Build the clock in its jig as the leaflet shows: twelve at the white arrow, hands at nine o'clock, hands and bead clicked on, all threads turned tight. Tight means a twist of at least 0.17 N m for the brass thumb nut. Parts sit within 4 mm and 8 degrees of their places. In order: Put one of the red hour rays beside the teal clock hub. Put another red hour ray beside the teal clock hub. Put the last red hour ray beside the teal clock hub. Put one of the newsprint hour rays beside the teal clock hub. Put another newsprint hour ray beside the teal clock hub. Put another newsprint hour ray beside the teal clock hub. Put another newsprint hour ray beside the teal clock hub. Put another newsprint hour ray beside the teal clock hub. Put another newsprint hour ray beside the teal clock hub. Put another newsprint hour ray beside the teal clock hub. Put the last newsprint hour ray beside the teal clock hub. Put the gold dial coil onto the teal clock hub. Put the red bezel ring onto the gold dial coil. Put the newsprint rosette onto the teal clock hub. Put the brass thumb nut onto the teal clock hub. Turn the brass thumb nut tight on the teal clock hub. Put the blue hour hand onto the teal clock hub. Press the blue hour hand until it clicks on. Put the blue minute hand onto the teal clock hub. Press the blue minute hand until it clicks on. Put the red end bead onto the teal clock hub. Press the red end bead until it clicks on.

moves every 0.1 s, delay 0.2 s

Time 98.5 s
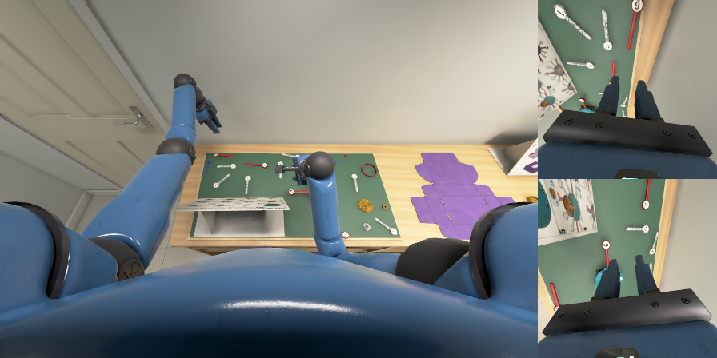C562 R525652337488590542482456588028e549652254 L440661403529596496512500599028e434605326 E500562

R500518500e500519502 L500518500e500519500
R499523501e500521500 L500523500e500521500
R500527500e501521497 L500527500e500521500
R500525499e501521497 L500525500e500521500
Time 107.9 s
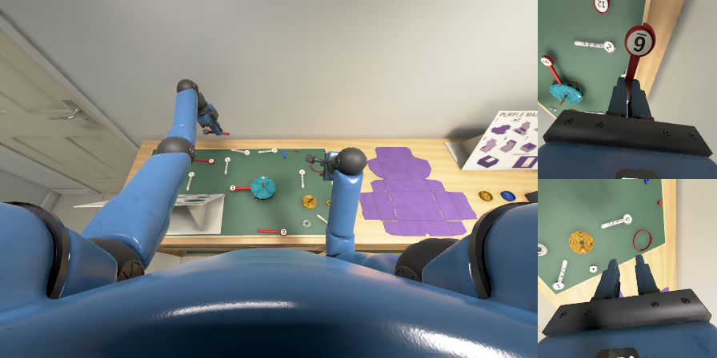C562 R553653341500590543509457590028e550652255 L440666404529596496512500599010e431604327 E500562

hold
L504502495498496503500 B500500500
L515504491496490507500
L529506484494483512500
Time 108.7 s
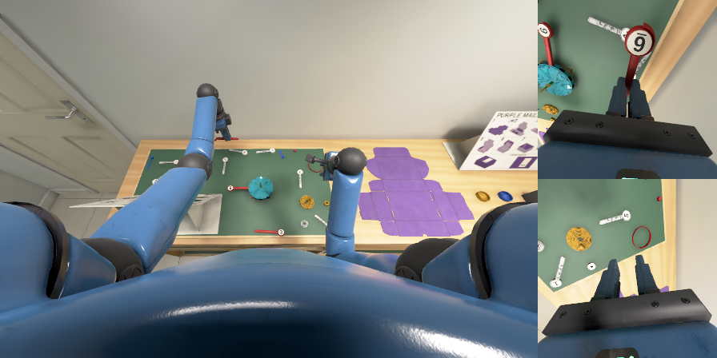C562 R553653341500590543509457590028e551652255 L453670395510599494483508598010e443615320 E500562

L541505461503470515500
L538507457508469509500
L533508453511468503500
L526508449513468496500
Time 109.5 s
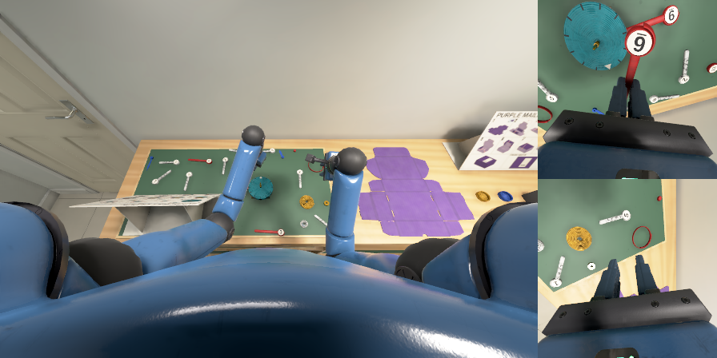C562 R553653341500590543509457590028e552652255 L482675356493599512409488541010e458643283 E500562

L512501465509480492500
L508500476507486494500
L504500485504491496500
L502500493
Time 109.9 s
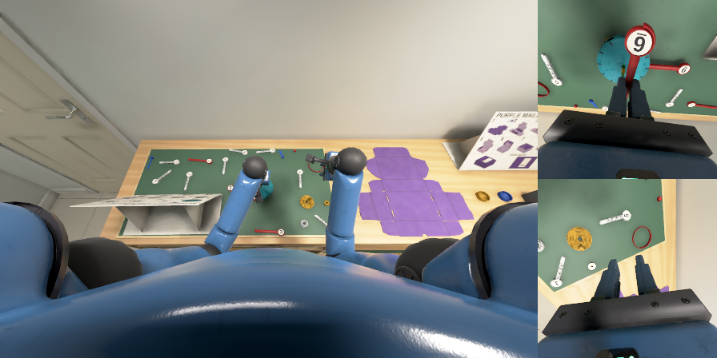C562 R553652341500590543509457590028e552652255 L488676338499596527400497506010e452651261 E500562

L501500499500499499500
L500500500
hold
L500500498
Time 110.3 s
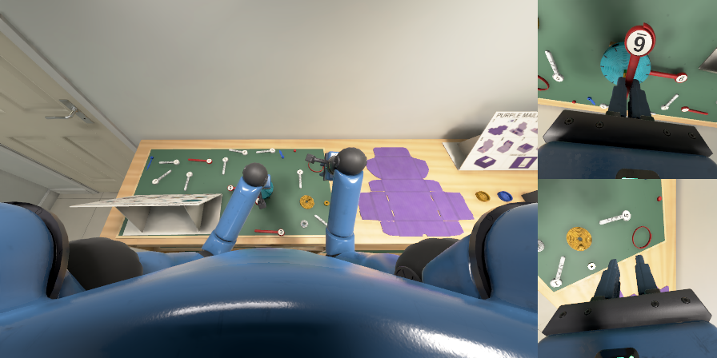C562 R553652341500590543509457590028e552652255 L489676335500596529400500501010e450652256 E500562

L500503488499500500500
L501507477498499500500
L501515467497499501500
L501523462497500501500
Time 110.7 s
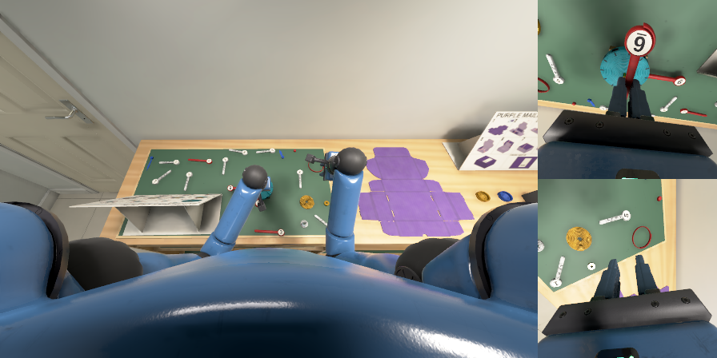C562 R553653341500590543509457590028e552652255 L489677331500596528400500500010e449652254 E500562

L501525460500500500500
L501523464503501499500
L501525481503501499500
L500527498502501500500
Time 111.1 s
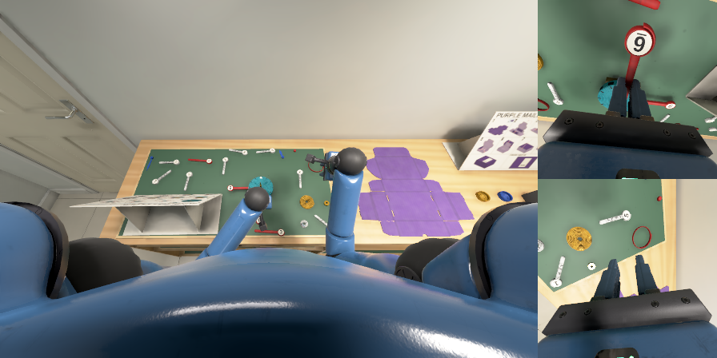C562 R553653341500590543509457590028e552652255 L489686315499596527400499500010e441652243 E500562

L500523508
L500517509
L501509506
hold
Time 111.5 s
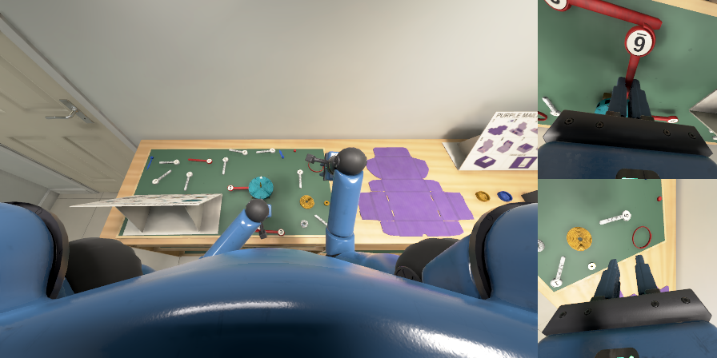C562 R553652341500590543509457590028e552652255 L489697314500595530400499501010e436651238 E500562

hold
hold
L499500509
L499500519
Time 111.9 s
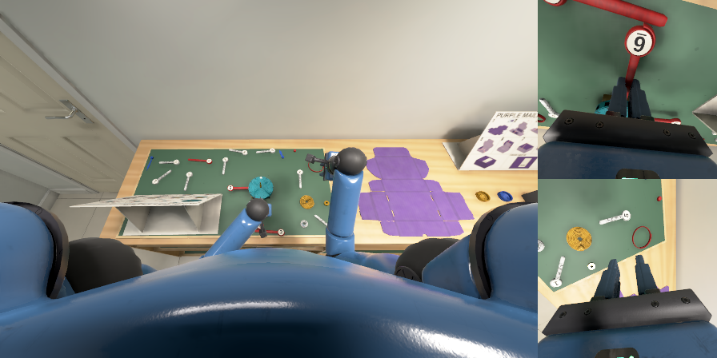C562 R553652341500590543509457590028e552652255 L489698315500595530400499501010e436651239 E500562

L500499521
L501499518
L500499511
L500499503500500499500
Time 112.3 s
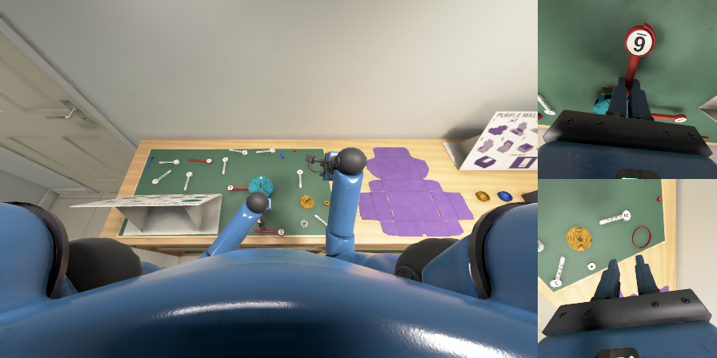C562 R553653341500590543509457590028e552652255 L489698322500596530400499501010e440652242 E500562

hold
hold
L500500500
hold
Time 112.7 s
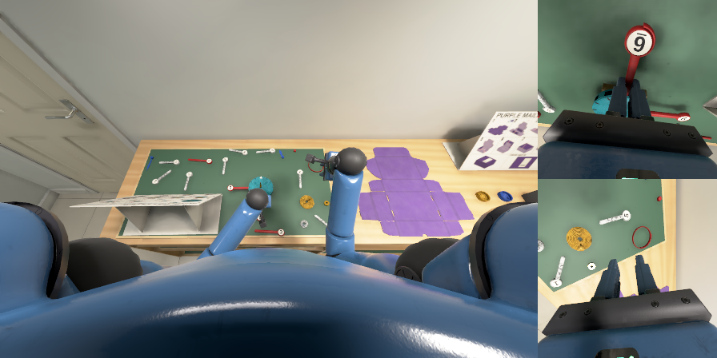C562 R553652341500590543509457590028e552652255 L489698324501596529400500501010e441652243 E500562

L500500500500500500518
hold
hold
hold
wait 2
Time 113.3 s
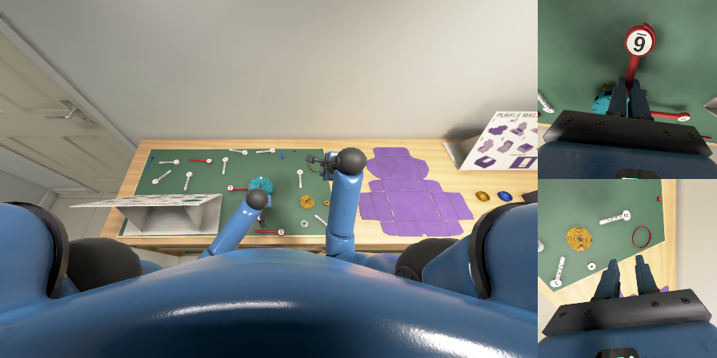C562 R553652341500590543509457590028e552652255 L489698324501596529400500501010e441652243 E500562

hold
hold
L500493500
L500482500
L496478503498502502500
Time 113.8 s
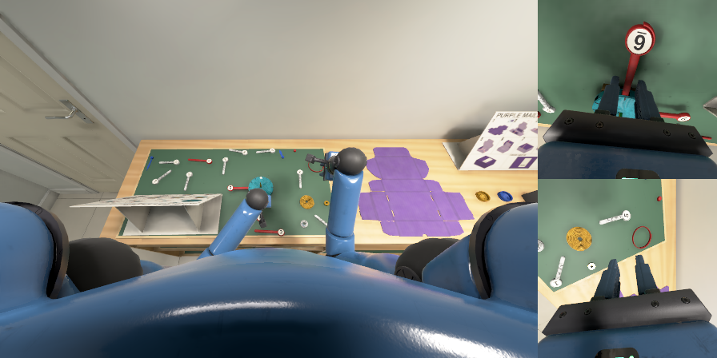C562 R553652341500590543509457590028e552652255 L489698324501596529400500501028e441652243 E500562

L489481510495506506500
L480488521489512510500
L470499532482518514500
L465505541478522515500
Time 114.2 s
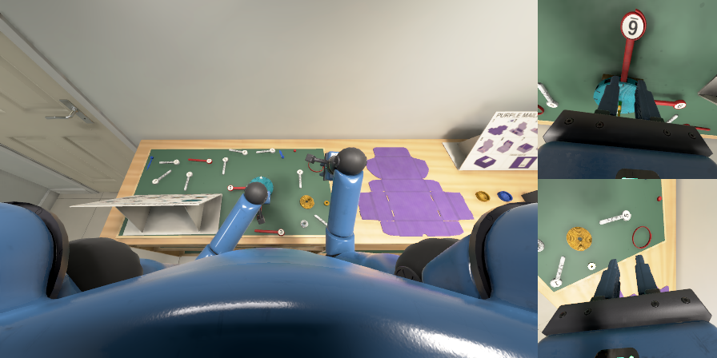C562 R553652341500590543509457590028e552652255 L487690326498596526400496506028e444652247 E500562

L466506547476524513500
L470504550476524512500
L477500550479523511500
L478496548482522509500
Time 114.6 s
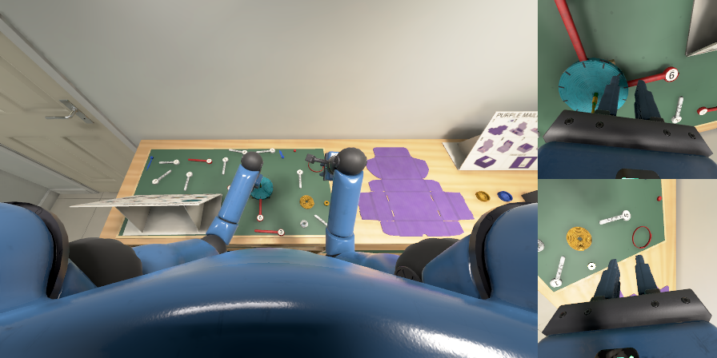C562 R553652341500590543509457590028e552652255 L474691343482598499410484540028e454648271 E500562

L473495547484522507500
L464496543487523502500
L454499536489521495500
L446502529492520489500
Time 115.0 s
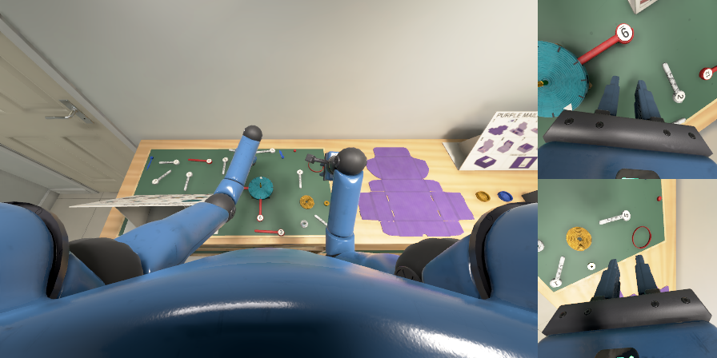C562 R553652341500590543509457590028e552652255 L463691364465591480431489571028e460634300 E500562

L443502525496520485500
L443499521500521483500
L443496519503523483500
L443495517505524485500
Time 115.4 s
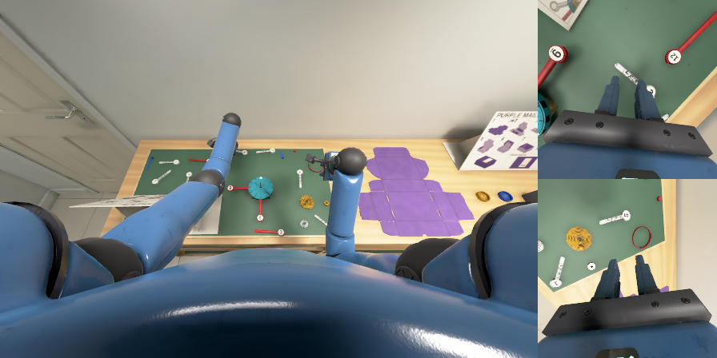C562 R553653341500590543509457590028e552652255 L441691378471593478456508590028e450624312 E500562

L444494515507524487500
L450498513509522490500
L460505509508517493500
L474512505506511496500
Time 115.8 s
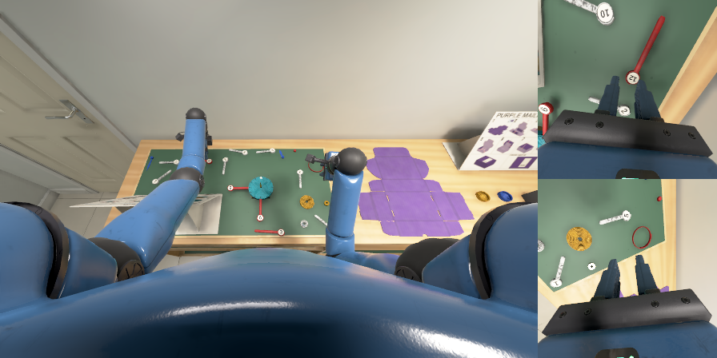C562 R553652341500590543509457590028e552652255 L416689386489599491492509599028e434623313 E500562

L489515502503505499500
L498513500
L501506500
hold
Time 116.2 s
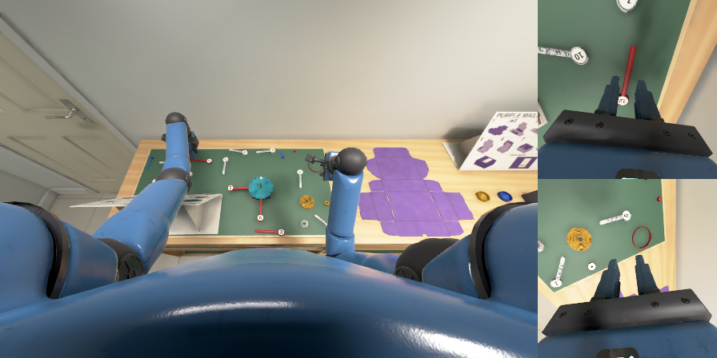C562 R553652341501590543509457590028e552652255 L404693389496600501510500599028e427622312 E500562

L500500500
hold
hold
L499510500500501503500
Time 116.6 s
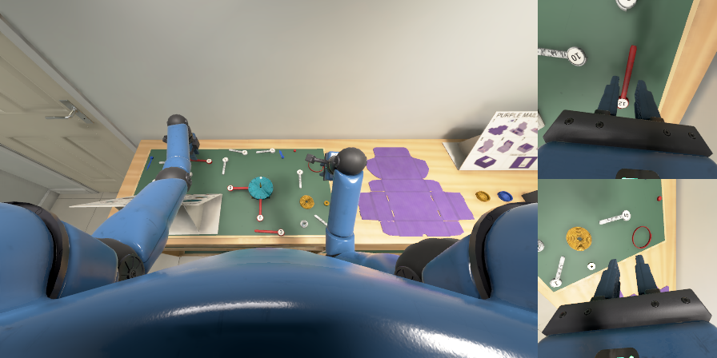C562 R553652341500590543509457590028e552652255 L403695389495600501510500599028e426621313 E500562

L498520501501501505500
L499522500
L500519500500500501500
L500511500
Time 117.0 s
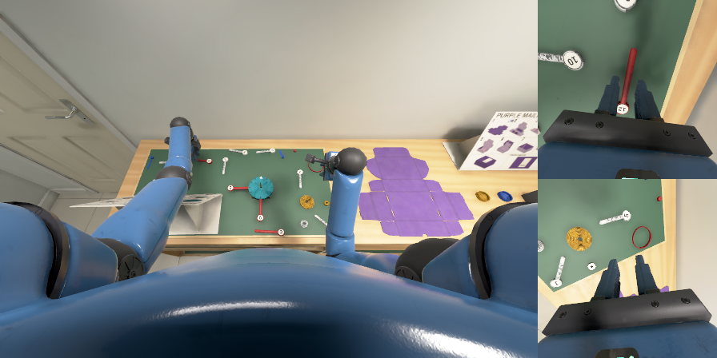C562 R553652341500590543509457590028e552652255 L403699389491600501511500599028e427621314 E500562

hold
hold
hold
hold
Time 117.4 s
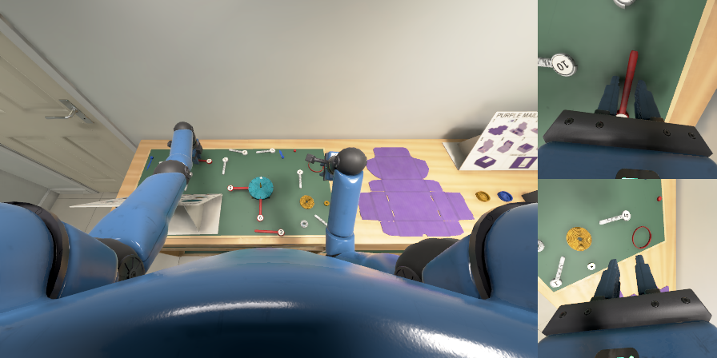C562 R553652341500590543509457590028e552652255 L403705389491600501511500599028e427618316 E500562

L501500500500500500472
hold
hold
hold
hold
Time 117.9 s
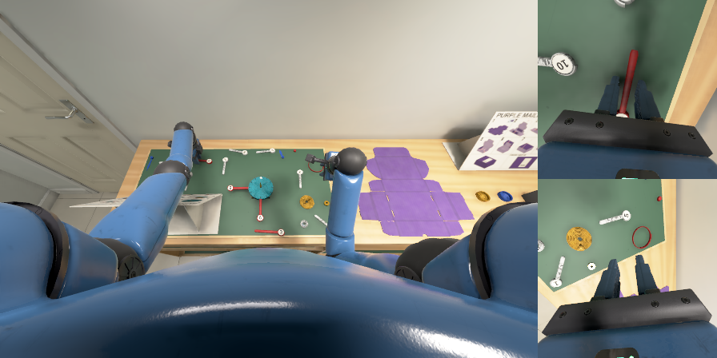C562 R553653341500590543509457590028e552652255 L403705389491600501511500599027e427618316 E500562

hold
R499500499500499500500 L500498500
R494504496498492498500 L500488500
R488509491497484495500 L502479499500499500500
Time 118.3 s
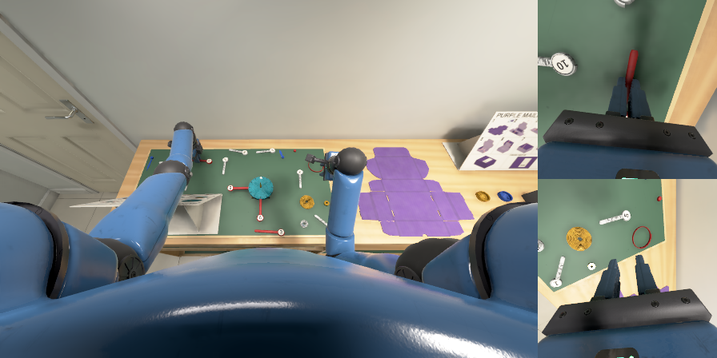C562 R553653341500590543508457590028e552652255 L403704389491600501511500599010e427618316 E500562

R481515484495473491500 L512477498500493499500
R475518479494464489500 L525481498499486499500
R472520476494458489500 L541490498497477498500
R471520475494456489500 L554499498497469498500
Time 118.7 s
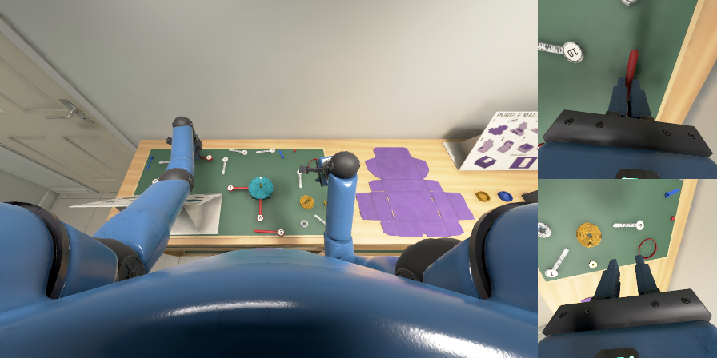C562 R547657336497593537476463590028e552652252 L407696389491600501504500600010e429622312 E500562

R471519475495456490500 L561500498497466499500
R470518475496455491500 L563498498498465500500
R470518475497454492500 L563495497499466500500
R470518475498454493500 L563494493499467501500
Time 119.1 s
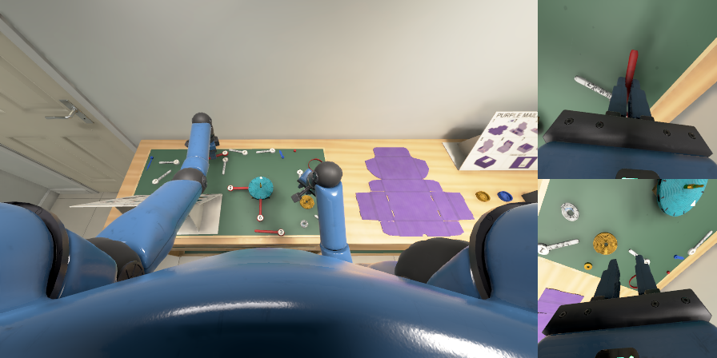C562 R533666325492596525420478556028e552652245 L430695388494600493459504591010e438623313 E500562

R471518474498455494500 L562495491499467502500
R472519474499455495500 L561497490500467502500
R472518474500454496500 L561495491501466501500
R472516475501454497500 L561493491501466501500
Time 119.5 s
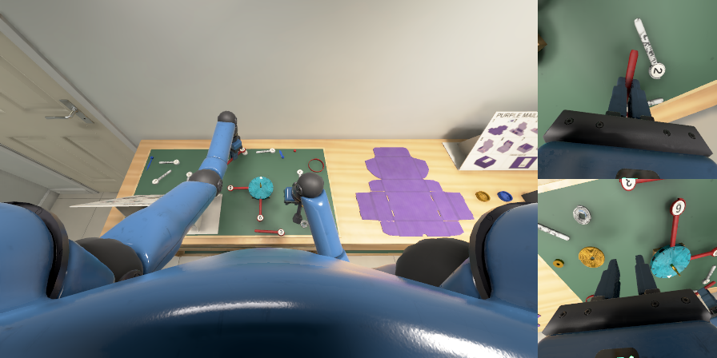C562 R519676313488598514402490483028e555652239 L461693384496599490416502555010e453625312 E500562

R472513475501454498500 L555493490501469501500
R472511476502454499500 L547497489501473501500
R472510477504454501500 L532508487501481500500
R473511477504456502500 L517517485501489499500
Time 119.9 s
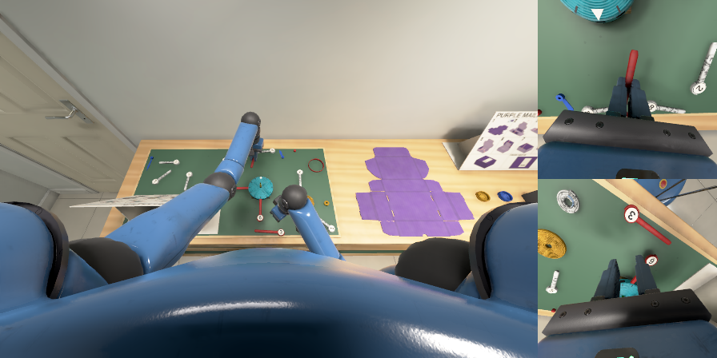C562 R507681303485599507430495429028e557652237 L483690380498600490401500516010e461625310 E500562

R477516480503462502500 L506519486
R482521485503471502500 L501515490500499500500
R490521491502484501500 L500508495
R497518497501494501500 L500503498
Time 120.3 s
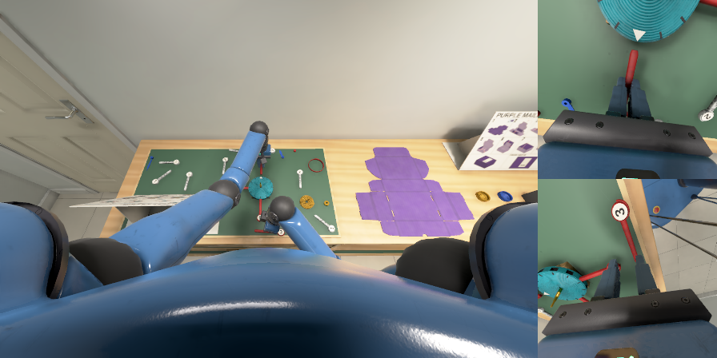C562 R496689294480598502489499401028e561651237 L490698374500600491400500501010e464629304 E500562

R500511500
hold
hold
hold
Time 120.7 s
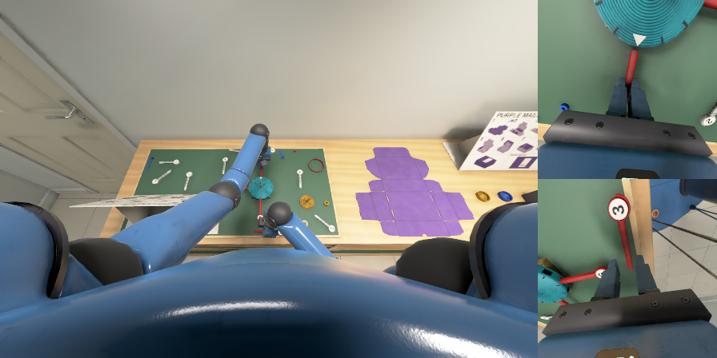C562 R495694293480598501494500400028e561651236 L490699373500600491400500501010e464629304 E500562

R501510499500501499500 L499500494
R501521499500502499500 L499500488
R501523499 L500500484
R500519499 L500499483
R500510500 L500500485
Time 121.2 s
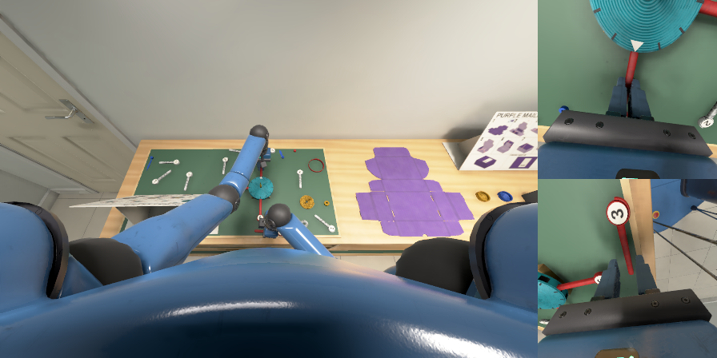C562 R495700293481598502492500400028e562651235 L490699370500600491400500501010e463633299 E500562

R500503500 L500500489
L500499494
hold
hold
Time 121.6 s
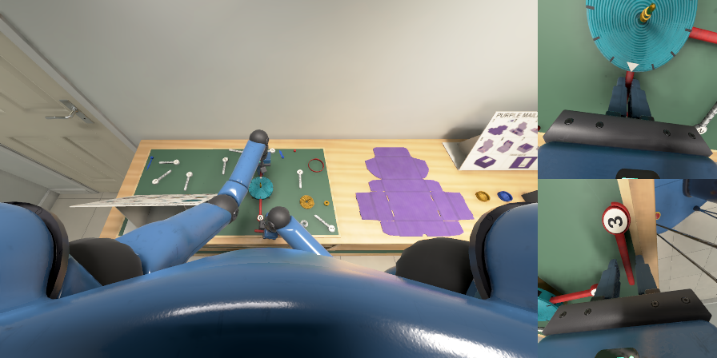C562 R495704293480598502492500400028e563651235 L490698364500600491400500501010e462637295 E500562

hold
L500500498
hold
R500499500500500500472 L500500499499500500518
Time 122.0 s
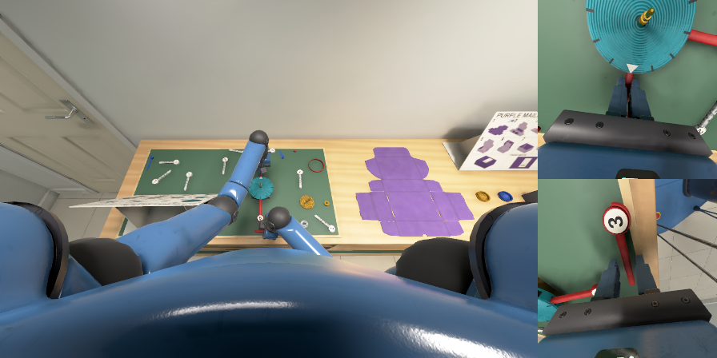C562 R495704293480598502492500400028e563651234 L490698364500600491400500501010e462637294 E500562

hold
hold
R500500499
hold
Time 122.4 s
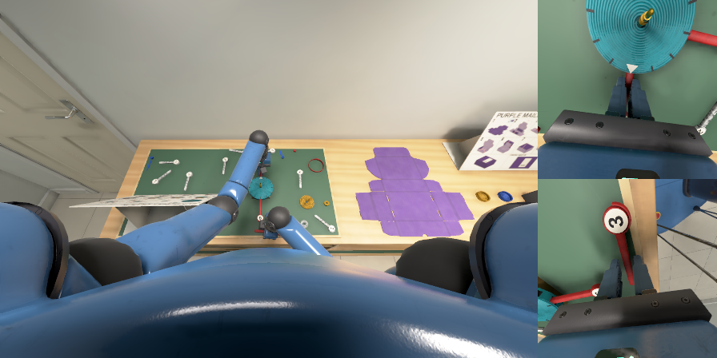C562 R495704293480598502492500400015e563651234 L490698364500600490400500501018e462636295 E500562

L500500500
R500494500 L500494500
R500483500 L500482500
R503475506500500499500 L495475503499500501500
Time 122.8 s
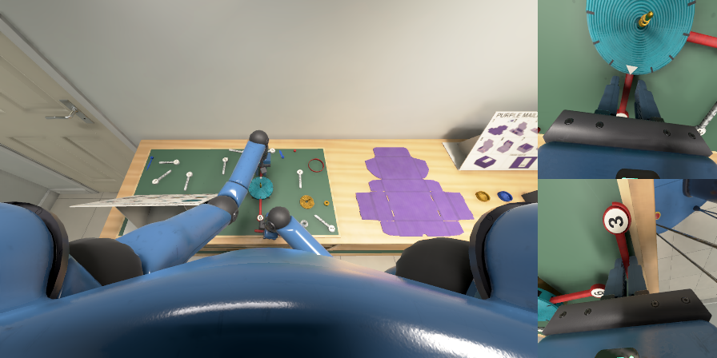C562 R495704293480598502492500400010e563651235 L490698364500600490400500501028e462636295 E500562

R508473517500500498500 L486477509497501503500
R515478531500499497500 L472485517494501505500
R523488545500499496500 L456495524492501506500
R528495553501499496500 L446500525492501504500
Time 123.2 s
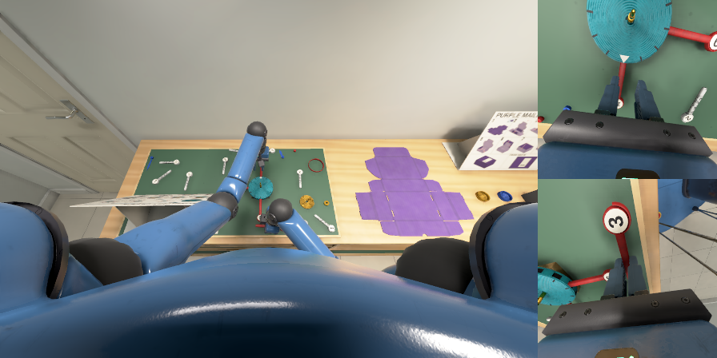C562 R498693298482598502492500400010e560651237 L485689367497599487400497502028e462635298 E500562

R529498555501498496500 L441501521494500499500
R530498554500498498500 L439498516497499496500
R530497552500498500500 L440494510500499496500
R528496547500498502500 L449497505502500497500
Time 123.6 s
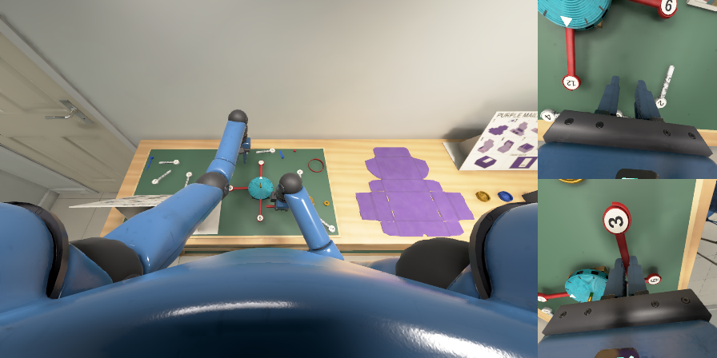C562 R510691320486599501495501400010e551652246 L462689376494597477400495503028e455625310 E500562

R525497541500498504500 L462506502503500498500
R516504531500499504500 L477514501502500499500
R502514518500499502500 L490518501
R493519508 L498514500501500500500
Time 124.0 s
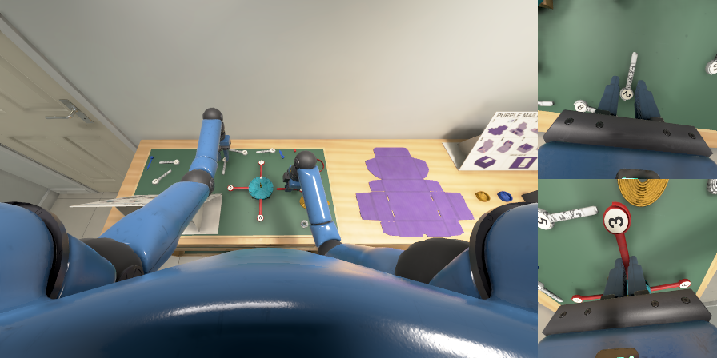C562 R522690340482598500498500400010e548651262 L442689380499598480400500502028e444625312 E500562

R490518502501500500500 L500506499
R492512500 L500501499
hold
hold
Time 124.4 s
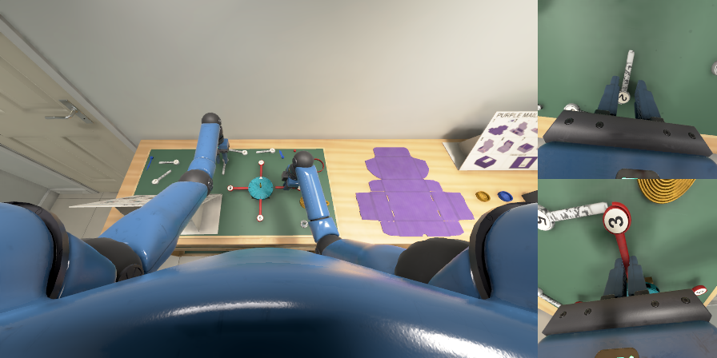C562 R519697343481598500499500400010e548650265 L440694379500598480400500502028e442625312 E500562

hold
hold
R494500499 L501511499
R488500499 L500521498
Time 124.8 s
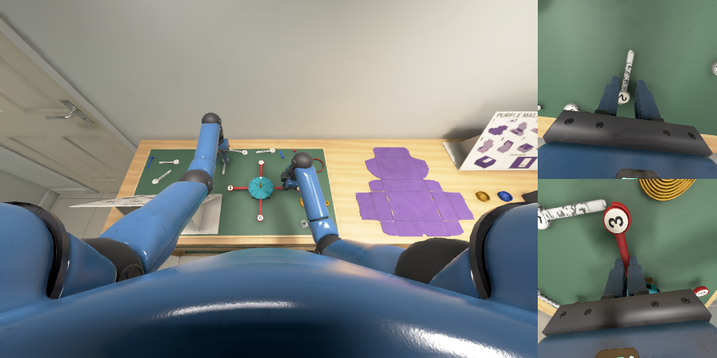C562 R519698343481598500499500400010e547650265 L440694380499598480400500502028e442625312 E500562

R484500500 L500522498
R484500500 L500518500500501500500
R486500500 L500511500
R489500500
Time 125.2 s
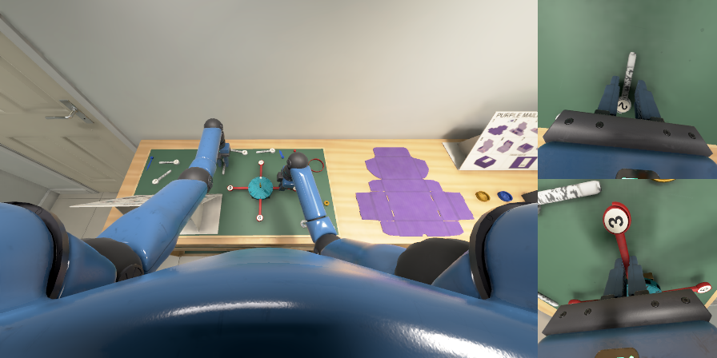C562 R514698343481598500498500400010e546650266 L440702379499598480400500503028e442623314 E500562

R493500499
L500499500
hold
hold
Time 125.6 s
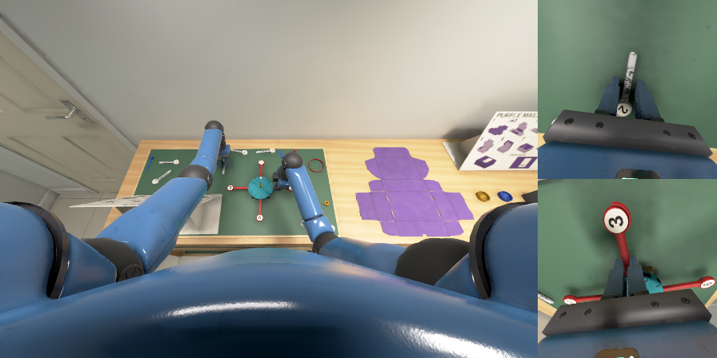C562 R510698343481598501498500400010e545649267 L440704379499598480400500503028e442622315 E500562

R500500500500500500518 L500500500500500500472
hold
L500499500
hold
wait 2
